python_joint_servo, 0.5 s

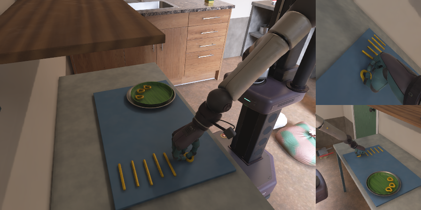R joints -60 45 -43 105 35 10 6, 554 206 10, 0 0 -100, 100 -8 0, 0, tips 17 34 106, 19 51 108, 6 43 74, -10 40 66, -22 39 60. Torso joints 553. Base. Camera 842 590 586, -36 -73 -59, -90 44 -1
arm.servo_j([-1.052, 0.783, -0.745, 1.827, 0.619, 0.173, 0.110])
arm.gripper.move(0.000)
arm.move_thumb(0.017, 0.034, 0.106)
arm.move_index(0.019, 0.051, 0.108)
arm.move_middle(0.006, 0.043, 0.074)
arm.move_ring(-0.010, 0.040, 0.066)
arm.move_little(-0.022, 0.039, 0.060)
torso.move(0.553)
base.move(0.000, 0.000, 0.000)

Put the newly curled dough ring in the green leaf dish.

arm.servo_j([-1.017, 0.702, -0.721, 1.839, 0.576, 0.189, 0.039])
arm.move_thumb(0.018, 0.037, 0.105)
arm.move_index(0.020, 0.049, 0.107)
arm.move_middle(0.006, 0.043, 0.070)
arm.move_ring(-0.010, 0.041, 0.063)
arm.move_little(-0.021, 0.040, 0.056)
